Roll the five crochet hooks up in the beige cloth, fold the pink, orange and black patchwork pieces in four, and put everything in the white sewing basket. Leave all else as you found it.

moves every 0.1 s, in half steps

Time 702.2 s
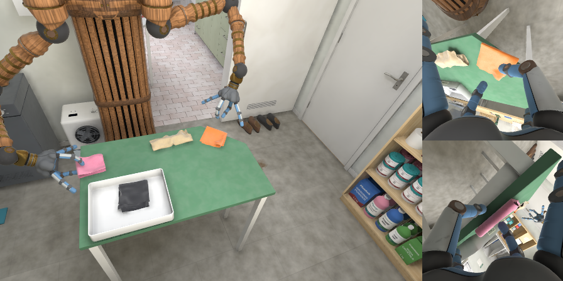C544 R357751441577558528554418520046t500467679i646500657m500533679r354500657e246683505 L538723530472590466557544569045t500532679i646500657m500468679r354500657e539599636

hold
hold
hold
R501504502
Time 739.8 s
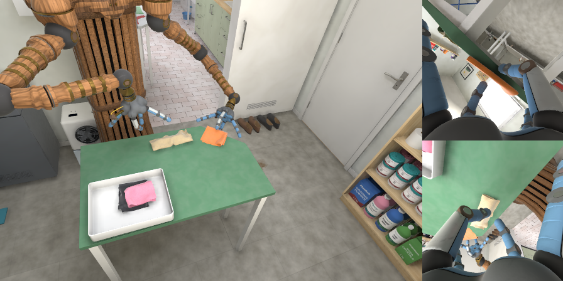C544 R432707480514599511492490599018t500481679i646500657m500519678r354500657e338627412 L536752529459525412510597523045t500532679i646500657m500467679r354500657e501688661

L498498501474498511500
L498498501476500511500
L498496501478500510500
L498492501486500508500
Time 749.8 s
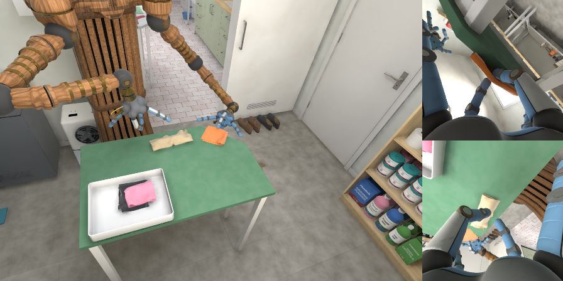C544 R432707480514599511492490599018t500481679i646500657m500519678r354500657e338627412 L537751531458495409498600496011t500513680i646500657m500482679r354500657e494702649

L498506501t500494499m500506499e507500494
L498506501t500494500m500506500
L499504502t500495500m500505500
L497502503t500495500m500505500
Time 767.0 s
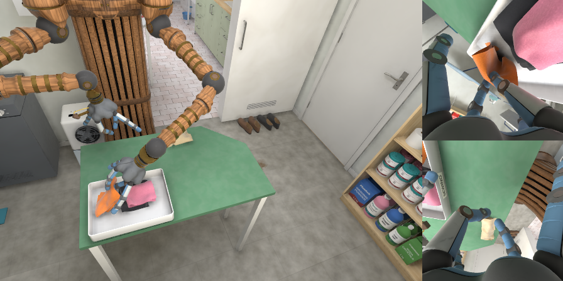C544 R400707469516598506522490597018t500481679i646500657m500519678r354500657e290627433 L416727399433570476566571523000t500504681i615500677m500485683r385500677e519648499

L521510509
L519512507499500498500
L519512507501500496500
L519512509
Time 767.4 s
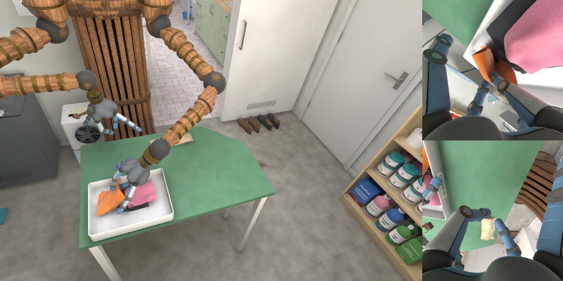C544 R400707469516598506522490597018t500481679i646500657m500519678r354500657e290627433 L420730400434571477567570524000t500504681i615500677m500485683r385500677e520650501

L519514509501500496500
L515516508502500493500
L512512507502500493500e496492493
L510508506e497494495
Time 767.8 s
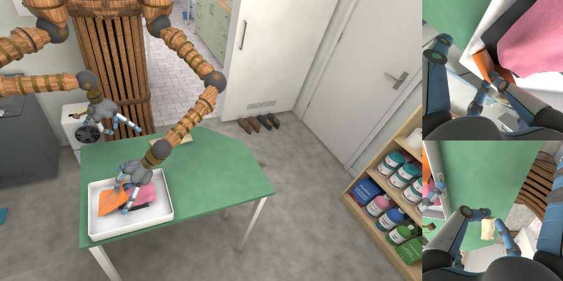C544 R400707469516598506522490597018t500481679i646500657m500519678r354500657e290627433 L423733401436574478570568524000t500504681i615500677m500485683r385500677e521649502

L507504504501500498500
hold
L501500504
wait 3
L501500504
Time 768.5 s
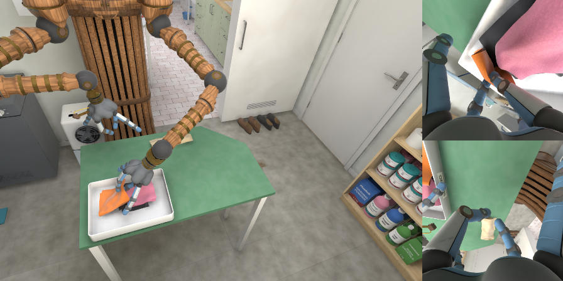C544 R400707469516598506522490597018t500481679i646500657m500519678r354500657e290627433 L424734402437575478570567525000t500504681i615500677m500485683r385500677e521648501

L503502503499500498500
L503504505501500496500
L504506507502500493500
L505508509502500493500
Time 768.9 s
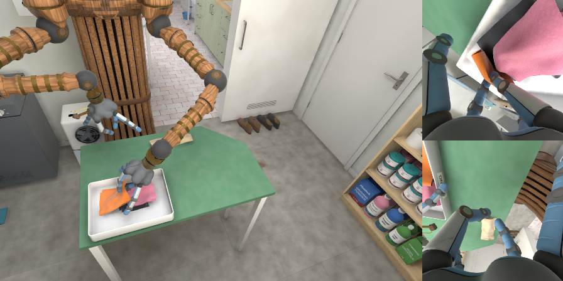C544 R400707469516598506522490597018t500481679i646500657m500519678r354500657e290627433 L425736403440577479573564526000t500504681i615500677m500485683r385500677e521647501

L505508509502500493500
L504506507
L502504506
L501502504499500498500
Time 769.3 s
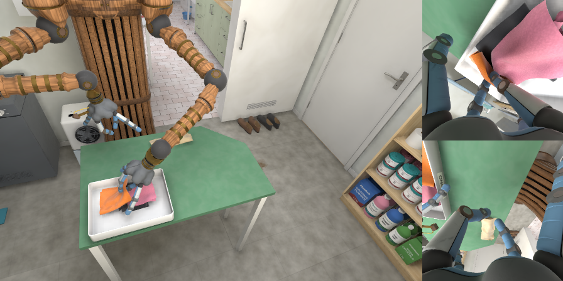C544 R400707469516598506522490597018t500481679i646500657m500519678r354500657e290627433 L426738404442579480574562526000t500504681i615500677m500485683r385500677e521646500

hold
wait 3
Li501500500r499500500
Lt500488493i508500496m500523485r492500496
Lt500503498i520500489m500507492r483500491
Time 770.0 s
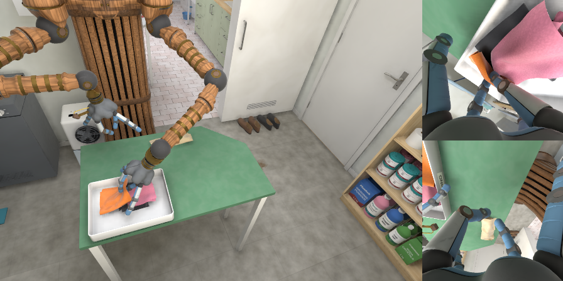C544 R400707469516598506522490597018t500481679i646500657m500519678r354500657e290627433 L426738404442579479574561526000t500504681i617500676m500485683r383500677e521645500

Lt500514499i520500488m500496495r477500486
Lt500513497i516500489m499494497r484500490
Lt500517497i515500489m499491499r485500489
Lt500507499m500495501r490500492
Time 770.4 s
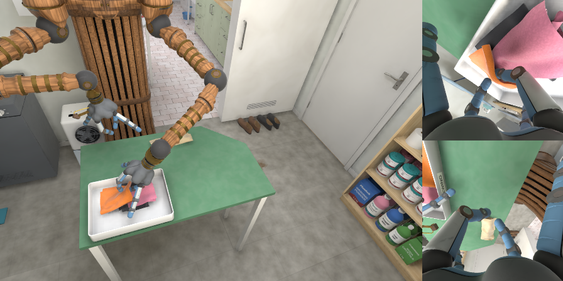C544 R400707469516598506522490597018t500481679i646500657m500519678r354500657e290627433 L426738404442579479574561526017t500518678i639500663m500481678r361500664e521645500

Lt500502501
hold
Lm500501500
Li502500498m500501500
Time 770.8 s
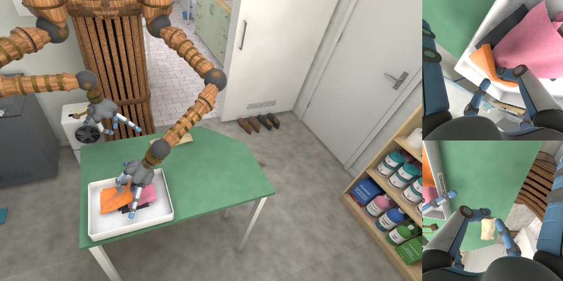C544 R400707469516598506522490597018t500481679i646500657m500519678r354500657e290627433 L426738404442579479574561526021t500520679i644500659m500480679r354500658e521645500

L499496504
hold
L501496502
L501496502
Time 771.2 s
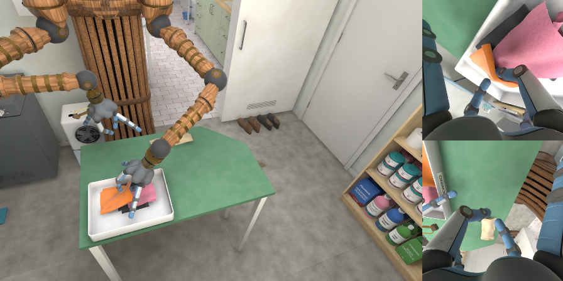C544 R400707469516598506522490597018t500481679i646500657m500519678r354500657e290627433 L426737404442579479575561526020t500520679i644500659m500480679r354500658e521645500

L501496502
L501496502
L503498503
L505500505501500498500
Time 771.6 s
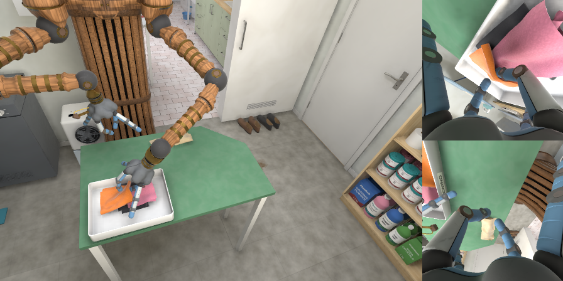C544 R400707469516598506522490597018t500481679i646500657m500519678r354500657e290627433 L426737404442579479574561526020t500520679i644500659m500480679r354500658e521645500

L508496506
L512490505501500496500
L516490506500500494500
L517488508502500493500e500478494
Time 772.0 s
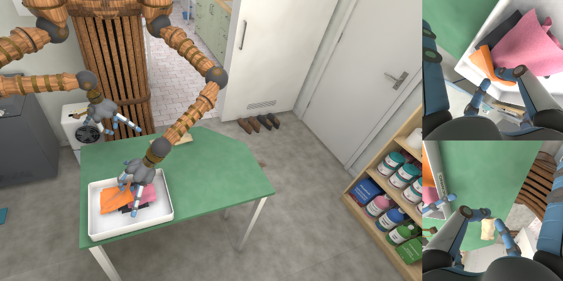C544 R400707469516598506522490597018t500481679i646500657m500519678r354500657e290627433 L429736405445581480576559527020t500520679i644500659m500480679r354500658e522642500

L517484508503500495500e500476492
L515482508502500493500e500474492
L514478507502500491500
L514472507504500491500
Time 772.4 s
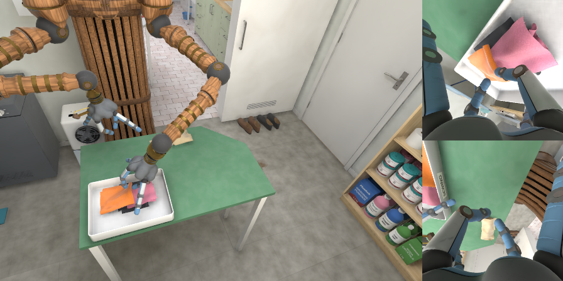C544 R400707469516598506522490597018t500481679i646500657m500519678r354500657e290627433 L432733406448584482579555528020t500520679i644500659m500480679r354500658e523635499

L516468506504502491500
L514468507504502491500
L518466505504500491500
L525462508503500489500e498458492
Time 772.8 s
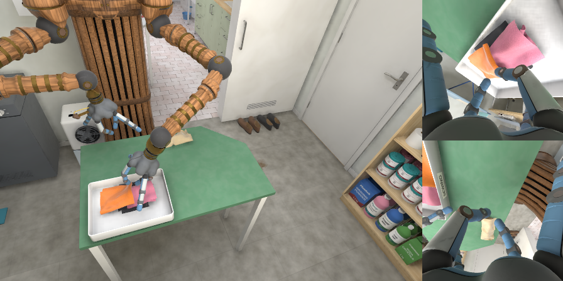C544 R400707469516598506522490597018t500481679i646500657m500519678r354500657e290627433 L436726407455588484583548529020t500520679i644500659m500480679r354500658e524627499

L534458510503502489500e501452498
L539454512503502489500
L540454512503502489500
L540456512505504486500
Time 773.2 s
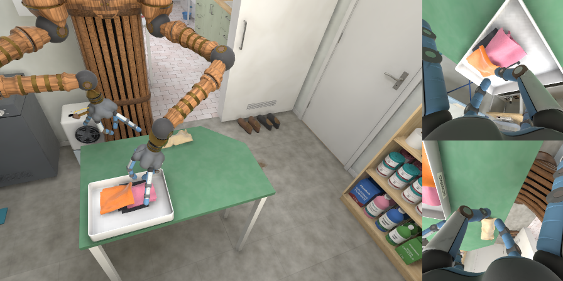C544 R400707469516598506522490597018t500481679i646500657m500519678r354500657e290627433 L443718409462591486587541529020t500520679i644500659m500480679r354500658e526616500

L539456512505504488500
L534460511503502489500e502460506
L525470510502502491500
L516480506
